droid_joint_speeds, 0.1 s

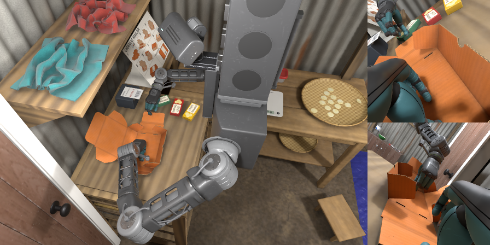R joints -2 41 -6 99 105 -72 -81, 428 -232 52, 8 47 -88, 13 87 47, 30, tips 16 15 107, 16 78 107, 6 44 74, -10 40 66. L joints 62 39 -92 105 79 -43 -26, 416 16 27, 0 0 -100, -5 100 0, 22, tips 17 -19 124, 16 -69 124, 6 -44 73, -10 -41 65. Torso joints 745. Base. Camera 65 652 1216, 12 -59 -80, -98 -19 -2

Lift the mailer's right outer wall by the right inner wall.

[0.15, 0.14, -0.36, 0.07, -0.67, 0.15, 0.41, 0.68, -0.013, -0.001, 0.003, 0.000, 0.000, 0.000, 0.000, 0.000, 0.000, 0.000, 0.000, 0.000, 0.00, 0.00, 0.00, 0.00, 0.00, 0.00, 0.00, 0.77, 0.000, 0.000, 0.000, 0.000, 0.000, 0.000, 0.000, 0.000, 0.000, 0.000, 0.000, 0.000, 0.000, 0.000, 0.000, 0.00]
